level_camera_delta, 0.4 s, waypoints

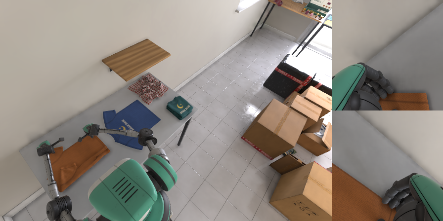R -436 1209 609, -1 100 0, -75 0 66, 27, tips 15 27 124, 21 68 125, 4 69 125, -12 67 121, -28 68 109. L -660 1209 480, -1 100 1, 74 1 -67, 27, tips 15 -25 125, 21 -68 126, 4 -67 125, -12 -68 122, -28 -70 109. Base. Camera 1225, 9 80 59, 99 -11 0

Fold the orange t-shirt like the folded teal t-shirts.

R501505499500500500473t504533488i500482495m500489497r500495500l500496500 L502505498500500499473t503466487i499519494m500509497r500506500l500506500 B500500500
